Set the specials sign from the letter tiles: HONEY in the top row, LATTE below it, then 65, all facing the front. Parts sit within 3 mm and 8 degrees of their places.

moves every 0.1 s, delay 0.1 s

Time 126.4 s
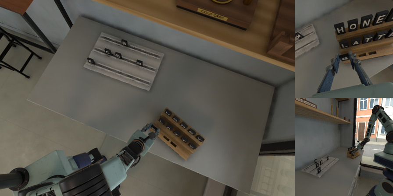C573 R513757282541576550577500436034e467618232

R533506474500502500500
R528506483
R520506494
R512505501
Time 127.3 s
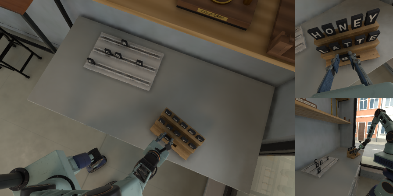C573 R528761272542576549576500435034e476624221

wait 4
R500501500
hold
R500503500
R499504500
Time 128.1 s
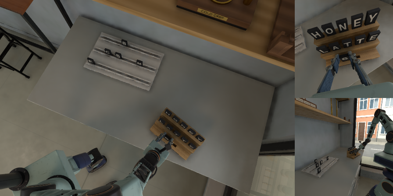C573 R528761272542576549576500435034e476624221

R500505500
R500506500
R500506500
R500506500
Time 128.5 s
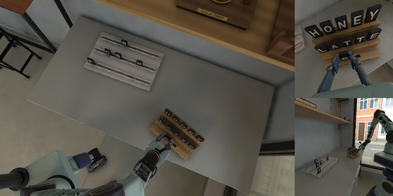C573 R528764272542576549576500435034e477626221

R499505500
R500505500
R500504500
R500503500
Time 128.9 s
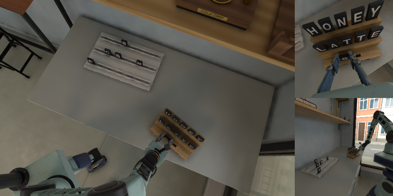C573 R528766272542576549576500435034e479628222

hold
hold
hold
R500500500500500500510
R500500500500500500504
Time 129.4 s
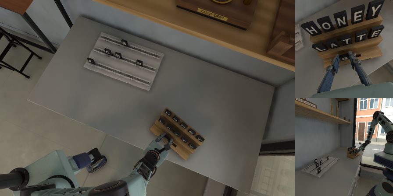C573 R528766272542576549576500435034e479628223

hold
hold
hold
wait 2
R497496497
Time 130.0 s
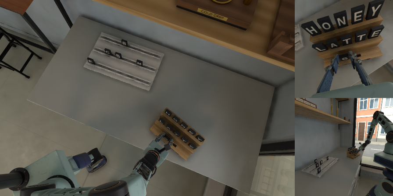C573 R528766272543576549576500435038e479628223

R494491494
R490484494
R485480497500499500515
R479480509
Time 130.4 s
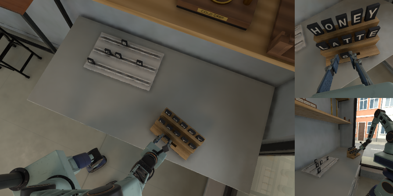C573 R525761270543576549576500435038e476625221

R475483523500498500500
R472487536500497500500
R471490543500497500500
R472493546500497500500
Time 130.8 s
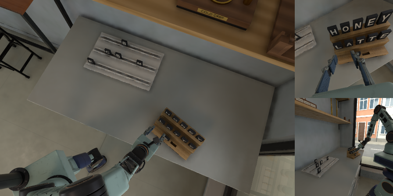C573 R514755281541576550578500437054e468617227

R474496546500496501500
R475497547500496500500
R475498547500496500500
R475499548500496500500
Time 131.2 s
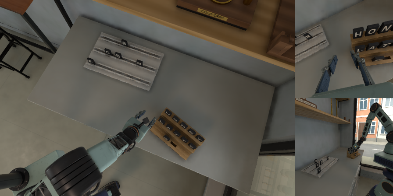C573 R502753302538576552581500441053e461616240

R476499548500496500500
R477500548500495500500
R477501548500495500500
R477501548501496500500
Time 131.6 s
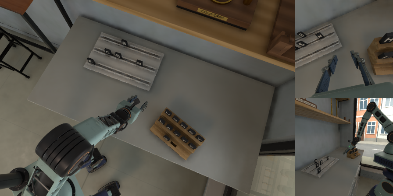C573 R492753323534577554585500447053e454617253

R477501549501495500500
R478502548500495500500
R478503549500496500500
R477503549500496500500
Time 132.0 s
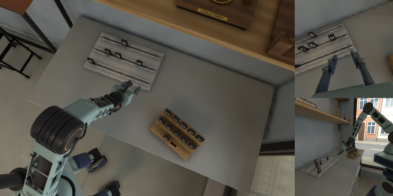C573 R482753344530577557588500452053e447621265

R478503548500496500500
R478503549501496500500
R479504549501496499500
R479505548500497499500
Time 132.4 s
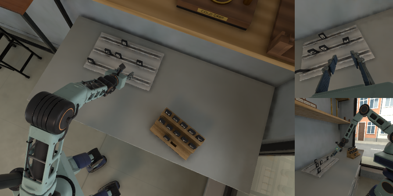C573 R473755366527577559591501458053e438628277

R478505549500497500500
R479505548501497500500
R481506544
R484506536501499499500
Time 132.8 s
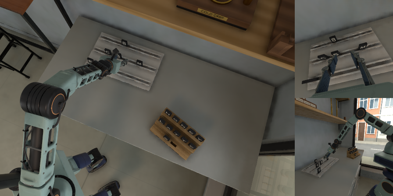C573 R464757387524576560592501462053e428637288

R487505529500499499500
R492505518
R495504509501500500500
R498504503
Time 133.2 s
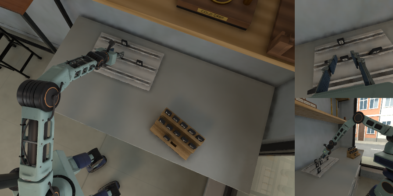C573 R458760398524577560593500463053e419646295

hold
hold
R500501500
hold
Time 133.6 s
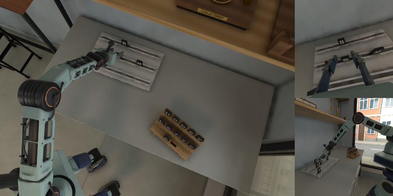C573 R458760398524576560593500463054e419647295

hold
hold
R500503500
R500507500
R500512500
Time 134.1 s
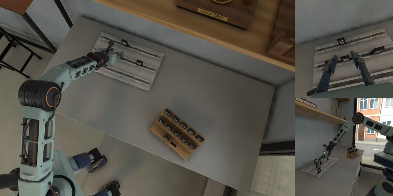C573 R458761398524576560593500463053e419648296

R500513500
R500510500
R500507500
hold
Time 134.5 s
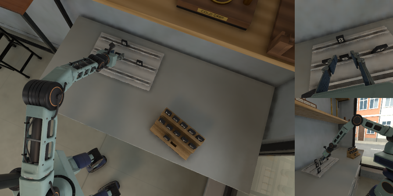C573 R458766398524576560593500463054e419651297

hold
R500499500500500500472
hold
hold
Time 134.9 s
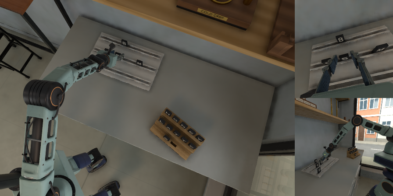C573 R458767398524576560593500463048e420652297

hold
hold
hold
hold
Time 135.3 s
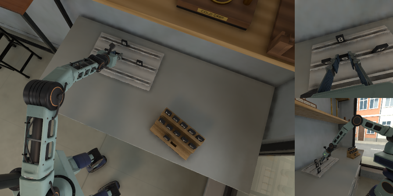C573 R458767398524576560593500463034e420652297

hold
R500495500
R500489499
R502487494
R504489486
